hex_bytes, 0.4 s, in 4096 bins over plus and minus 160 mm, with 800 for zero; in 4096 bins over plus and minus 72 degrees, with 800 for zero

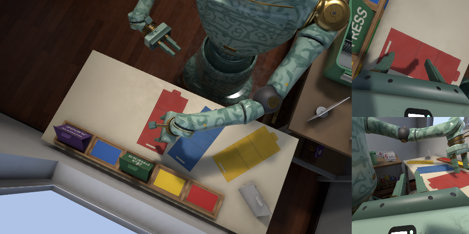R 0 946 498, 73 1 -68, -67 -14 -73, 24. L -59 1013 190, -44 89 11, 23 0 97, 80. Base. Camera 1062, 0 97 23, 100 0 0

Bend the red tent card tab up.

75D7787EA7B37EB7C3C8A74E8129647F583080B45E800800800
